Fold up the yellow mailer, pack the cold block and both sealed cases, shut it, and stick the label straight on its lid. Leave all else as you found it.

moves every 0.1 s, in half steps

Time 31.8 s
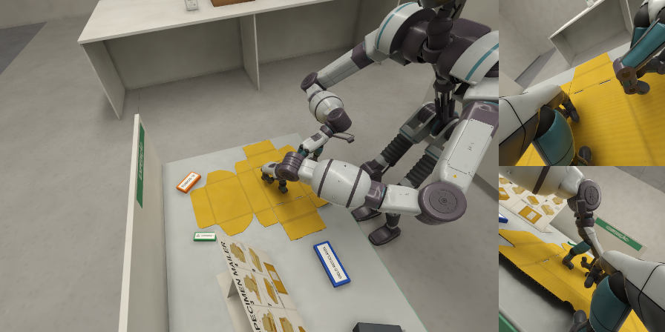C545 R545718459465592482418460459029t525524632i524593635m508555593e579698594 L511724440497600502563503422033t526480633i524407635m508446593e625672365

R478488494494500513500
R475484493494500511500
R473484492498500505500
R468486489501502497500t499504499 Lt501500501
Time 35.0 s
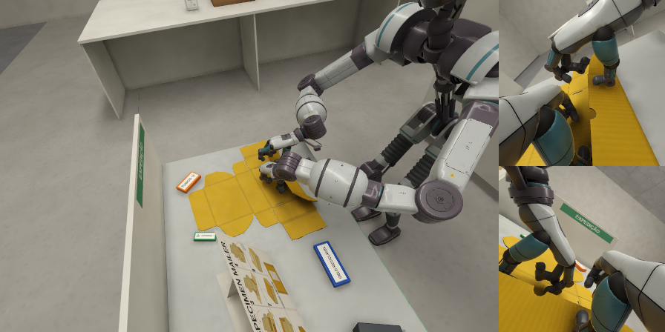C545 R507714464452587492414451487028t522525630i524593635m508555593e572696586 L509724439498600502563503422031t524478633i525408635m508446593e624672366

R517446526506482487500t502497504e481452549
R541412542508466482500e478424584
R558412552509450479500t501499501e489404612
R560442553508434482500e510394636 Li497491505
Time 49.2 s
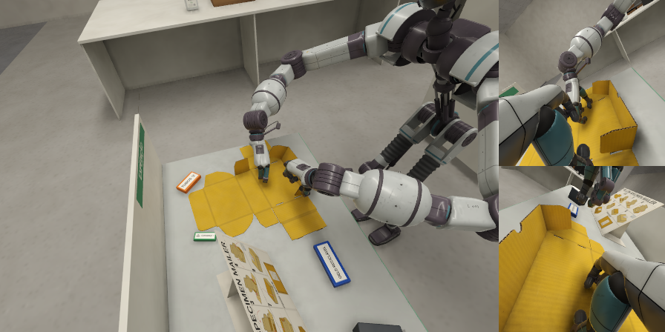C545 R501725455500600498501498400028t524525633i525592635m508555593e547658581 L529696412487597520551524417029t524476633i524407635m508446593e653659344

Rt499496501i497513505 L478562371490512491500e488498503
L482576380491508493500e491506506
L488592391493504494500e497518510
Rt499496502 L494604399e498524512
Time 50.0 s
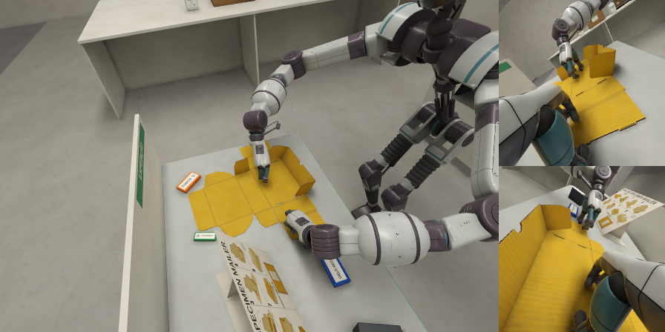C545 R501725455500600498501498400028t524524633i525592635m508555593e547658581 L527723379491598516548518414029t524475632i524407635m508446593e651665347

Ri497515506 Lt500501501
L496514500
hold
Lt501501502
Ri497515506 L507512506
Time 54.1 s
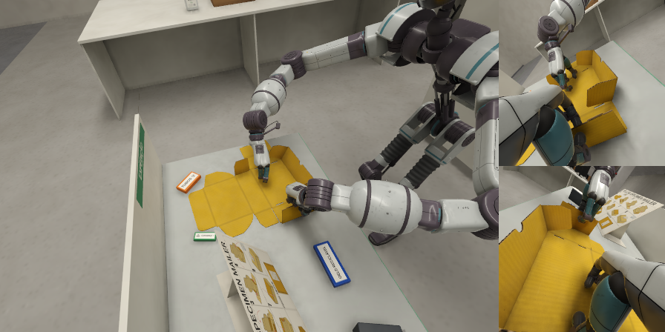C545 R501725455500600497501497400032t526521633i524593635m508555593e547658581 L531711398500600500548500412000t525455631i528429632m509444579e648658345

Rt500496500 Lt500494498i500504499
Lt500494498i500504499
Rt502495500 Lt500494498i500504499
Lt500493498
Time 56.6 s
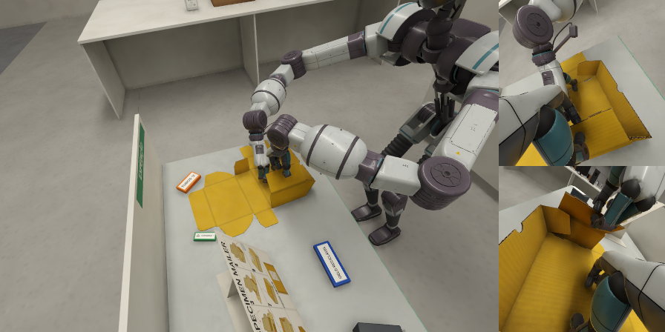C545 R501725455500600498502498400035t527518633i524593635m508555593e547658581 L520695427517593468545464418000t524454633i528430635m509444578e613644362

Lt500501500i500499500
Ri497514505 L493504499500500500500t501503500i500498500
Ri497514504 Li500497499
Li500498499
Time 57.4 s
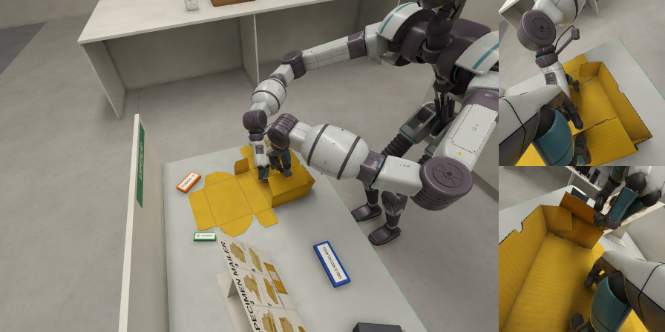C545 R501725455500600498502498400035t527518633i524593635m508555593e547658580 L519692426515595472546468417004t525460632i528426635m509445580e615644361

Ri497513504 L446436420538500519500t500506500i499495500m500500507
L428482398541500520500t500502500i499497500m500500507
L417516387540500518500t500505501i499494500m500501506e519534494
L418534389537500517500t500502501i499497501m500501505e505534507
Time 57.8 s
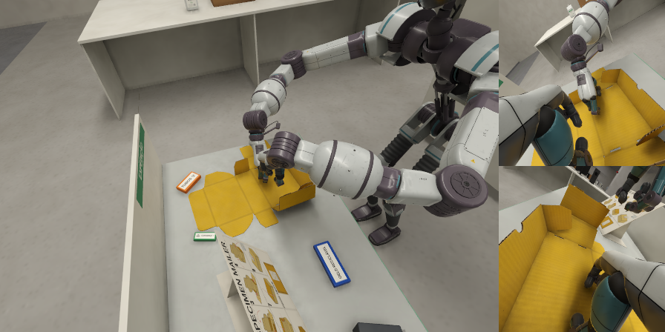C545 R501725455500600498502498400035t527518633i524593635m508555593e547658581 L507683410501600498548498412012t524465633i526420635m509445589e620647357

L433562400530498516500t500505500i499495500m500500503
L455592415522498513500t500502500i500498500m500500502
L484620440512498508500t500505500i500495500
Ri498512505 L504634462t500502500i500498500e521556509
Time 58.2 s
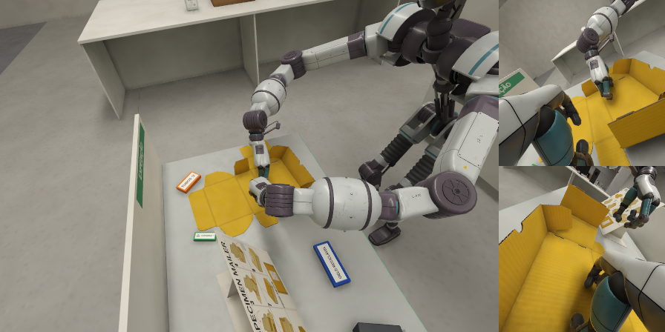C545 R501725455500600498502498400036t528518633i524593635m508555593e547658581 L498697394492598515547517414018t524469633i526416635m509446593e621657360

L514642481t500505500i499495500e521554509
L509634490t500506501i499494499e514548514
L504600498t500505500i499494500
Ri497512504 L498560501
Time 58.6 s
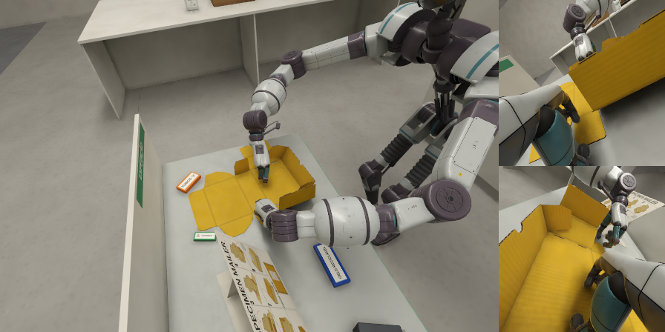C545 R500725455500600498502498400036t528518633i524593635m508555593e547658580 L500722391492598516547518414028t524476634i525409635m509446593e624666363

L494524500
hold
L496516500
hold
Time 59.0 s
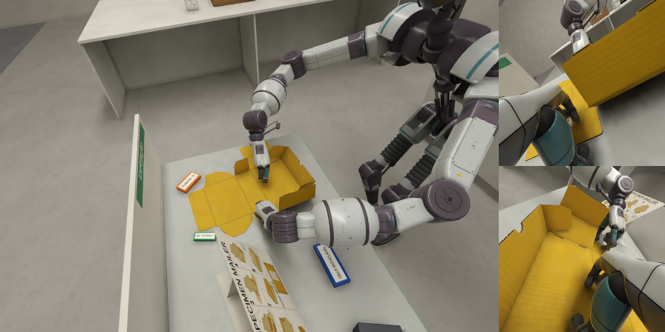C545 R501725455499600499502499400036t527518633i524593635m508555593e547658580 L500723391491599514548517414028t524476632i525408635m509446593e624667363

Ri498511504 Lt500501502
L492514507
L488514518t499501502
L486514523t499501502
L487514520
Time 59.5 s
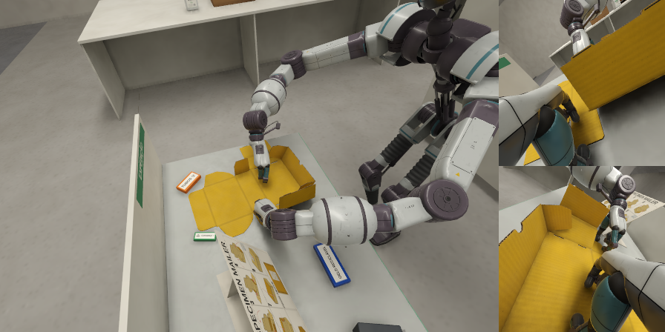C545 R501725455499600499502499400036t527518633i524593635m508555593e547658580 L499723394492599514548516414029t524476633i525408635m509446593e623667364

L490514513
L493512509
L492508507504502500500
Ri498511505 L492502507508502503500t501499500
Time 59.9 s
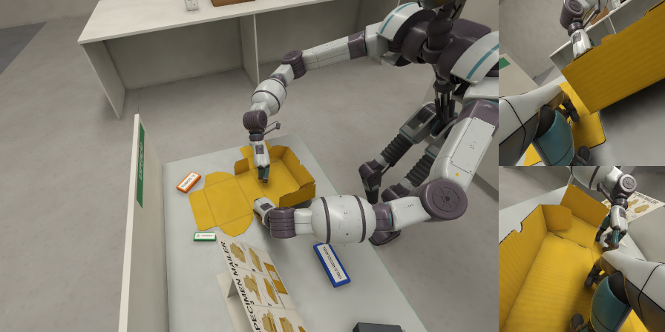C545 R501725455499600499501499400036t527517633i524593635m508555593e547658580 L499722394492599514547517413031t523478635i525408635m509446593e622667364

L491496506513500506500
L493492505518500508500
L494488507518500508500t501497498
L493484509516500508500t501496497
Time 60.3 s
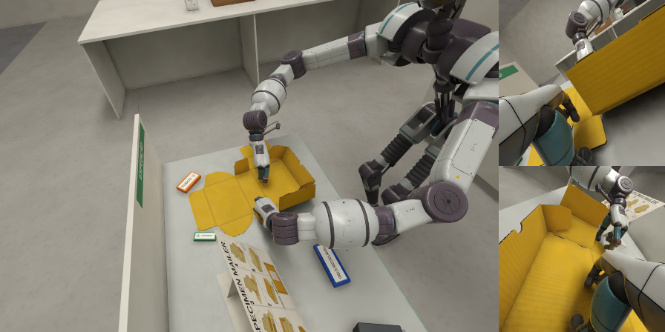C545 R500725455500600499501499400036t528517633i524593635m508555593e547658580 L499720395487596524546527415032t524479636i525408635m509446593e624670364

L492482512511498506500
L492484516507498501500t501495497
L487482522501500497500t501495497
L484478530493500494500e486478497
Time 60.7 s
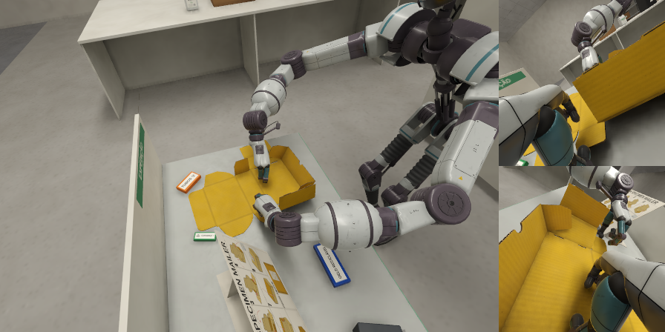C545 R500725455499600499501499400036t528517633i524592635m508555593e547658580 L498715395485595527546531417030t524477633i525408635m509446593e625670364

L479476543491500493500t502496498e480472499
L475474555488500492500
L471480568488500492500
L467490574488500492500t501500501
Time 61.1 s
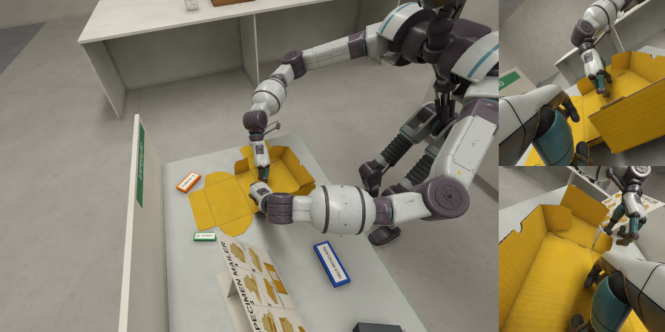C545 R500725455499600499501499400036t528517633i524593635m508555593e547658580 L495707404489598519547522414025t525472629i525408635m509446593e620663364

L467504574491500495500t501502503
L468516569497500497500t501503503
L472528563t500504504e473506528
L475538555t500506504
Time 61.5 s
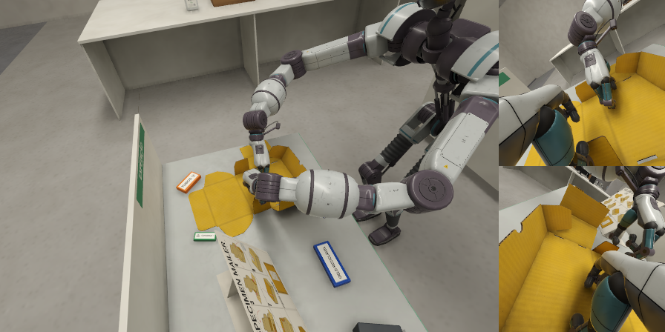C545 R500725455500600498501499400036t528518633i524593635m508555593e547658580 L490707418491599515547517413025t525472631i525408635m509446593e613662370

L479548543
R500544504i498511504 L484556535502500499500t499506503
L486552525
L491550515t500501501
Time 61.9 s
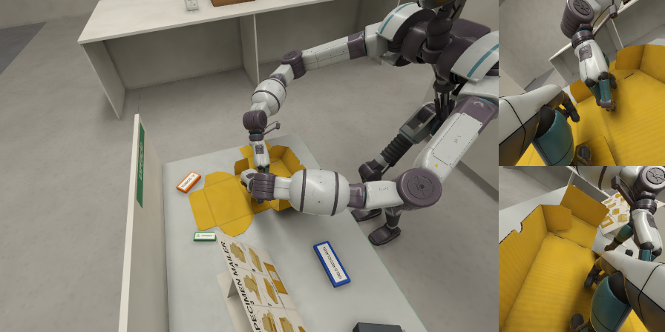C545 R500725455500600499502499400036t528517633i524593635m508555593e547658580 L487715425492598515547517414031t524478635i525408635m509446593e610666375

L494524490t500497500
L499486455t500495499i500503500m500500499
Ri497510504 L504462431t500493498i500505499m500500496e514472466
L513472430t500491497i501508497
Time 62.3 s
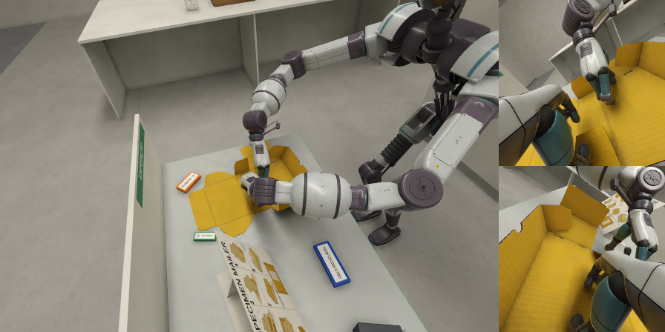C545 R500725455500600499502499400036t528517633i524593635m508555593e547658580 L488714419491598515547517414025t524474634i525410635m509446591e612665373

L515492440493506488500t501493498i501507498m500500496
L509510449479514470500t501492498i501508498m500500496
L504518457476514469500t500496499i500504500m500500496
L502522467485508480500t499505501i499498502m500500506
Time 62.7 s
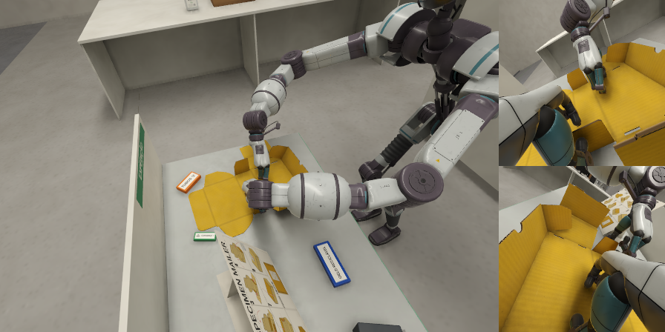C545 R500725455500600499502499400036t528517633i524593635m508555593e547658580 L492713408505600506543503410012t525465631i526419633m509446586e607658374

L505522474t499503502i499500503m500500507
Lt500499502i500503502
Lt500497501
Lt500496500i501505500
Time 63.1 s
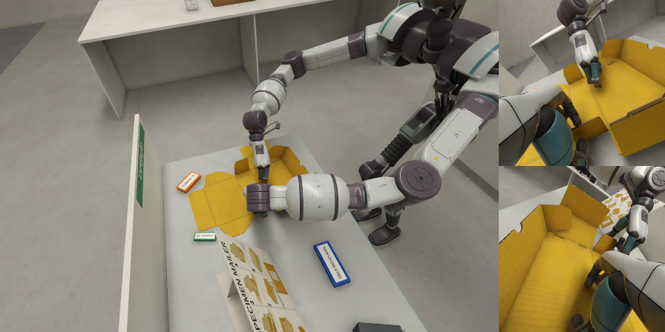C545 R500725455500600499502499400036t528517633i524593635m508555593e547658580 L493715404508600503542500409012t524466633i526420635m509446593e606657374

Lt500496500i501505500
Li501505500
Lt500497500i500505500
Lt500497500i500505500
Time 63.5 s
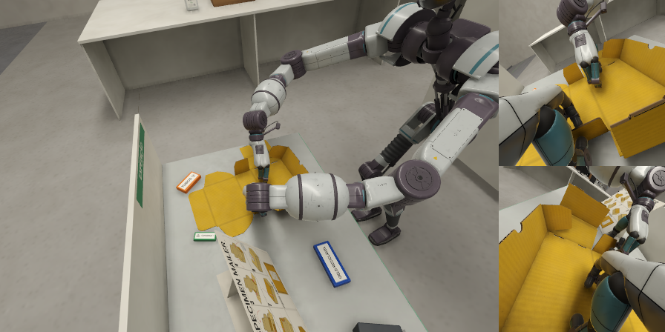C545 R500725455500600499502499400036t528517633i524593635m508555593e547658580 L493715404508600503542499409006t524462634i527426636m509446593e606657374

Lt500497500i500505500
Lt500496500i501505500
Lt500495500i501505500
Lt500495500i501504500
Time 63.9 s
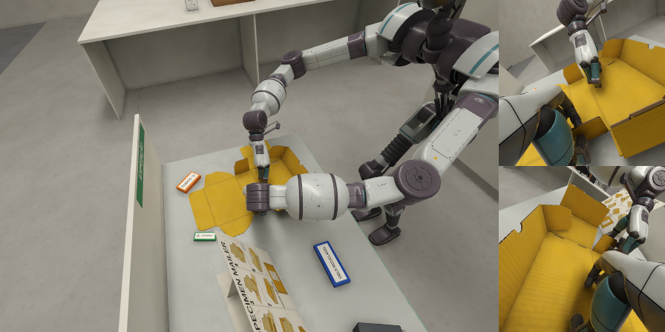C545 R500725455500600499502499400036t528517633i524593635m508555593e547658580 L493715405508600503542499409000t524458634i528432636m509446593e606657374

Lt500500499i500501499
Lt500498498i500502498m500500499
Lt501495497i501504497m500501496
Lt501491496i501507496
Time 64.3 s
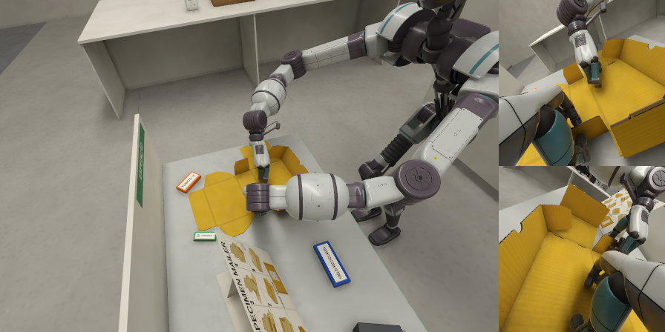C545 R500725455500600499502499400036t528517633i524593635m508555593e547658580 L493715404508600503542499409000t524456633i528436634m509446591e606657374

Lt501493497m500500496
Li501505498m500500496
Lt501492497m500500496
Lt501493497m500500496
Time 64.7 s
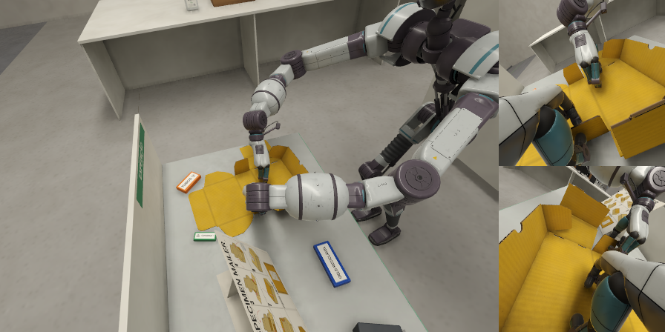C545 R500725455500600499502499400036t528517633i524593635m508555593e547658580 L493715405508600503542499409000t524455633i528436634m509445586e606657374

Lm500500496
Lm500500496
Re510526498 Lt500497499i500503499m500500496
Re517550495 Lt500496498i500504498m500500496
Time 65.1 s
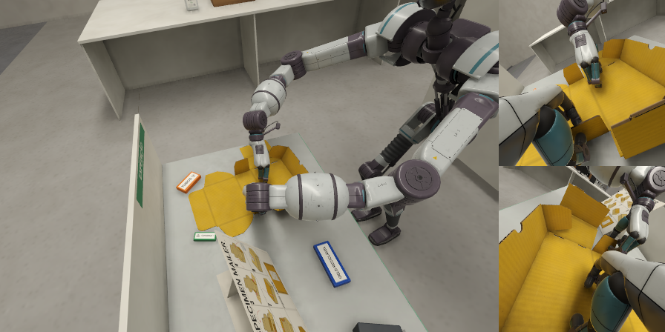C545 R500725455500600499502499400036t528517633i524593635m508555593e547658580 L493715405508600503542500409000t524456633i528436635m509445581e606657374

Re526566494 Lt500495498i500505498m500499497
Re530572490 Lt500497498i500503498m500499498
Re532572487 Lt501495498i501504498
Re533574485 Lt501496498
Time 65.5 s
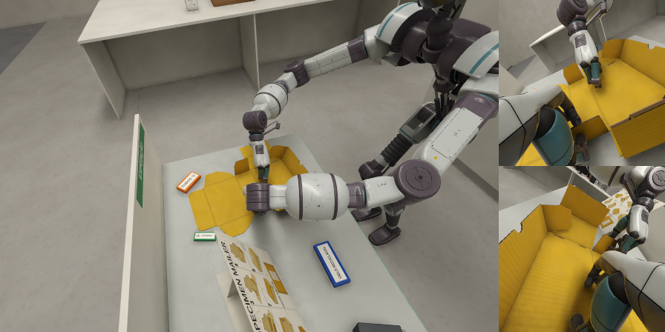C545 R501725455500600499502499400036t528517633i524593635m508555593e552669578 L493715405508600503542500409000t524456633i528436634m509444579e606657374

Re534574482 Li501503498
Re537572479 Li501504498
Ri498510504e538570476 Lt501494497i501505497
Re533556480 Lt500496499i500503499
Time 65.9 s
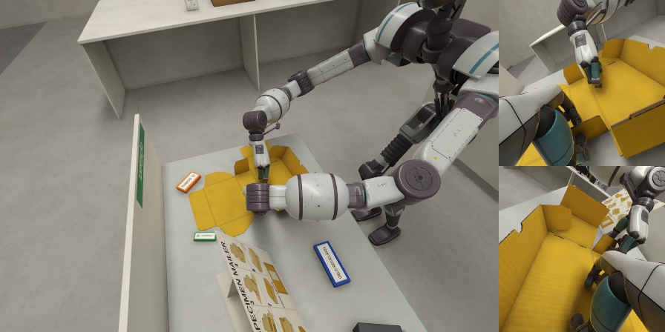C545 R501725455500600499502499400036t528517633i524593635m508555593e557681574 L493715405508600503542500409000t524456633i529436634m509444579e606657374

hold
Lt500496498i500504498
Ri498509504 Lt501497498i501503498
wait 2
L503494503489502509500t500496498i500504498
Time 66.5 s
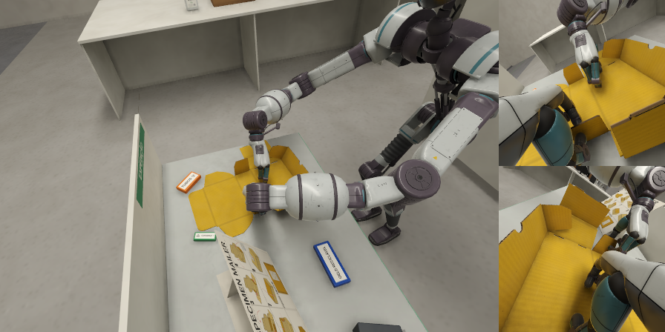C545 R501725455500600499502499400036t528517633i524593635m508555593e558684573 L493715405508600503542499409000t525456633i529435634m509444579e606657375

L515482509480502519500i500503499
L529472514471500529500i500504498
L541474516468498532500t501495498e580486420
L551480520468496537500t501494497i501507496e587486422
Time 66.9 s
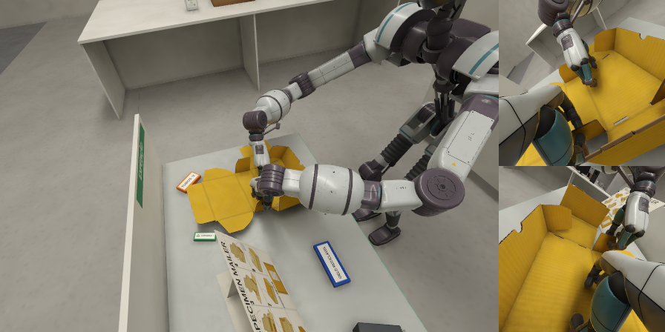C545 R501725455500600499502499400036t528517633i524593635m508555593e558684573 L498711406491598484543490410000t523456633i528434635m509444579e618656362

L557490524471496540500t502493497i502508495e590494429
L560502525477498544500t502492496i502509494
L559514523481502544500i502510494
L556524521485502543500
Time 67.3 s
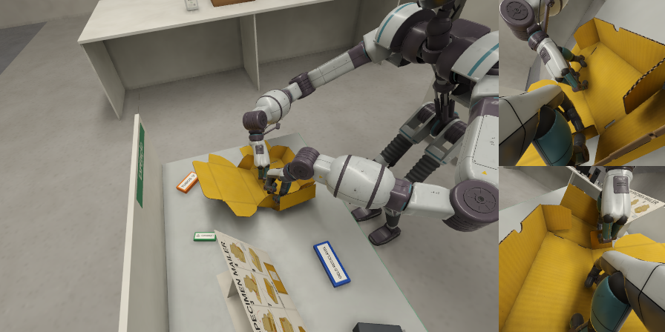C545 R501725455500600499502499400036t528517633i524593635m508555593e558684573 L509709410464587467548487413000t523456633i528434635m509444579e636657350

L548532517487502538500t502491496
L536534514489500531500
L523532508492500523500
Ri498508505 L510536504494500513500
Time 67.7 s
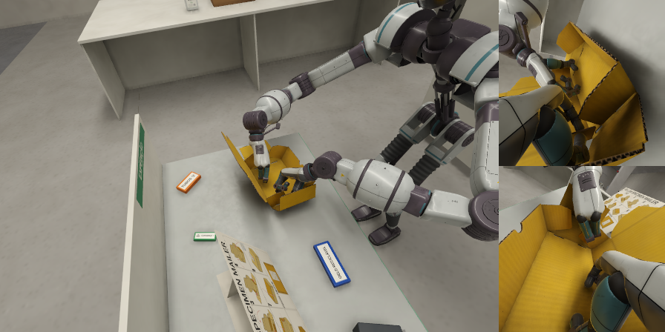C545 R501725455500600499502499400036t527517633i524593635m508555593e558684573 L516713413446574461550492414000t523456633i528435635m509444578e649664347

R499534503 L502540499498500505500
R502490504 L497534497
R507440506t501493503i497511507
R508392503502502499500t494498509i497511509
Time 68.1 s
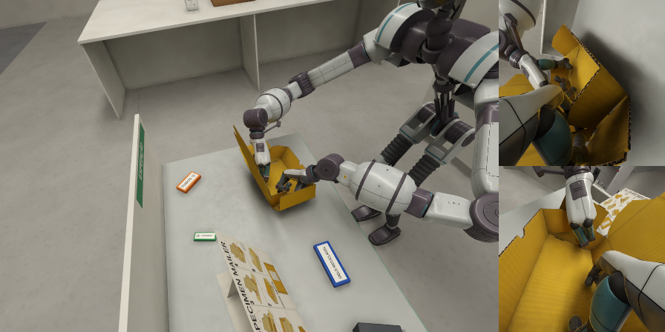C545 R502720456500600499501499400045t529513634i523601640m508555593e558683574 L517715414444573461550492414000t523456633i528436634m509444576e650665347

R507370508498508496500t492500514i498503510 Lt502490496i501507497
R517388526491526484500t494498515i500500511
R522414543483544470500t499499510
R525444557479556463500t502496505i501506504
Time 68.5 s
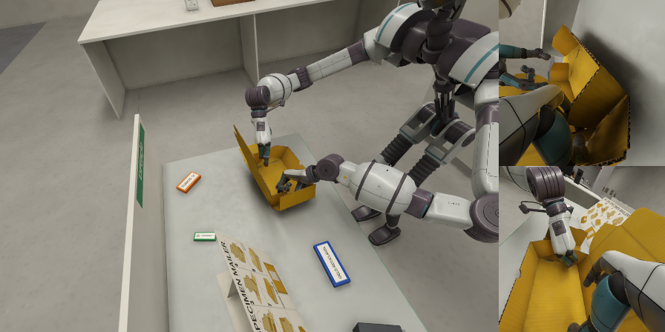C545 R506697460509599493485495401050t522509651i521606653m508555593e557678582 L517715414444573461550492414000t523457633i528436634m509444576e650665347

R524464559477562460500t500492502i500510501e551516594
R528480558473562459500t500488501i500512501
R529484555469560461500t500487500i500511500
R531494550462556466500t499488500i500510499
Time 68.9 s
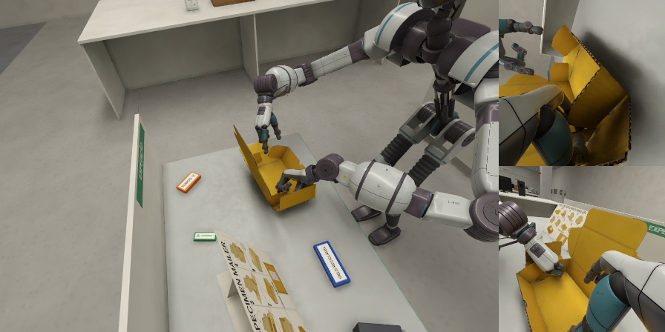C545 R513689471526591468443488419069t523498653i521620655m508555593e569682601 L517715414444573461550492414000t523457633i528436634m509444576e650665347

R532502541455550473500t499489499i500509498e597530601
R531512528449542482500t499492498i500507498e605538589
R529518518448536489500
R528526510447532491500t500499500
